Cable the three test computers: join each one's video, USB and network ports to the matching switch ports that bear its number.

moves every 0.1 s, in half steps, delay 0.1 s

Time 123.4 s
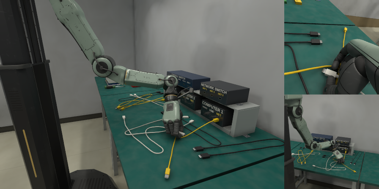C517 R546602417528595491460503408009t522536628i524576629m508552588r487548579e456525453

hold
hold
Rt500503500i500498501
Rt500505500i500496501
Ri500499501
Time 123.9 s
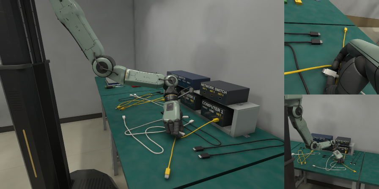C517 R546602417528595491461503408009t522536629i523577630m508552589r487548580e456525454

Ri500501500
hold
hold
Rt500502500
hold
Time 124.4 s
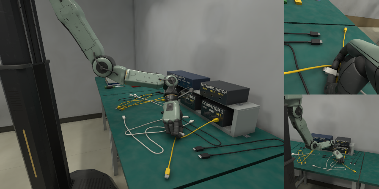C517 R546602417528595491460503408005t522541629i524577630m508552589r487548580e456525454

Rt500502500
Rt500503500
Rt500498500i499501501
Rt501503497i501495499m500500499r500500499
Rt502513492i502486494m500500497r500500497
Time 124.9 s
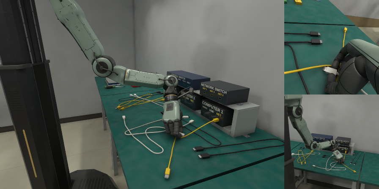C517 R546602417528595491460503408003t522543629i524577630m508552589r487548580e456525454

Rt503523486i504478488m500500496r500500496
Rt503522486i504477487m500500496r500500496
Rm500500496r500500497
Rt504522487m500500496r500500497
Rm500500496r500501497
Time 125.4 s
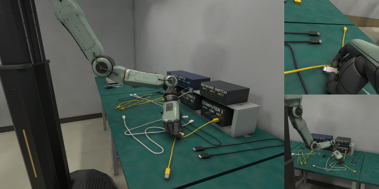C517 R546603417528596491460503408000t522546627i526575629m508552584r487549574e456525453

Rm500500496r500501497
Ri503476487m500500496r500501497
hold
Rm500501498r500501497
hold
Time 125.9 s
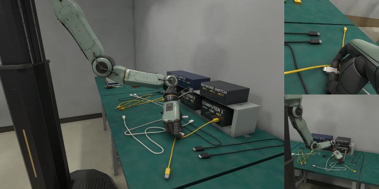C517 R546602417528596491460503408000t522546627i525575629m508553578r487550570e456525453

R501496504t504520488i503478488m500501499r500501498
R498478506t504519489i503479489m500501499r500501499
R502458507501494498500i502480489
R510444514497482497500t503518490i500481490
R518446521495474496500
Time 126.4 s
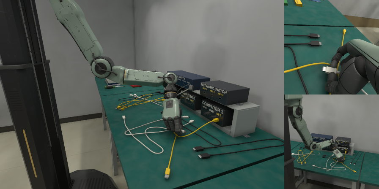C517 R546598418529595492462504407000t522546628i529574630m508554576r487551567e453526454

R527460525496470494500t503517490i500482490
R535476526498468493500i504482491
R543484528498468493500
R545490529498468493500i502483491
R548494531499468491500t504516491
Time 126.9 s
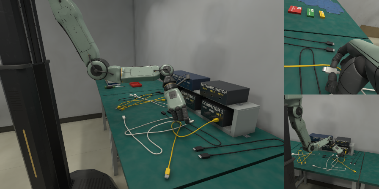C517 R555588425535594498490502401000t521546628i528574630m508554576r487552567e448529455

R556502533499468491500
R563510536499468491500
R564514534498472493500
R559518530499480496500
R551516523501488496500
